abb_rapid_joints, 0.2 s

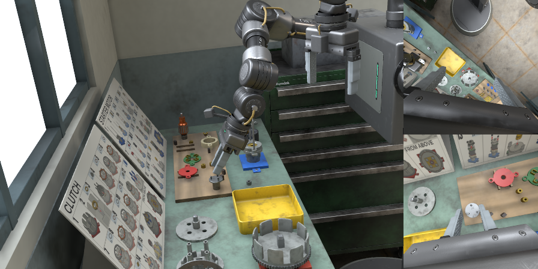R joints 111 -13 -118 87 -64 -8 11, 579 61 883, 50 1 -87, 1 -100 0, 38. L joints 162 41 -113 130 -77 58 -157, 319 271 1160, 0 0 -100, -47 88 0, 110. Torso joints 637. Base. Camera 638 1266 1490, -2 -92 -39, -99 6 -10
T_ROB_R: MoveAbsJ [110.8,-13.1,-117.5,87.4,-63.9,-7.9,10.6], vmax, fine, tool0;
T_ROB_R: g_MoveTo 37.9;
T_ROB_L: MoveAbsJ [162.4,40.6,-112.7,129.8,-77.5,58.0,-157.3], vmax, fine, tool0;
T_ROB_L: g_MoveTo 110.0;
Set_torso [636.7];
Set_base [0.0,0.0,0.0];

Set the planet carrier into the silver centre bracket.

T_ROB_R: MoveAbsJ [108.4,-13.4,-118.2,86.9,-63.8,-10.0,10.5], vmax, fine, tool0;
T_ROB_L: MoveAbsJ [162.5,40.7,-112.7,129.9,-77.5,58.1,-157.3], vmax, fine, tool0;
Set_base [0.1,0.0,0.0];
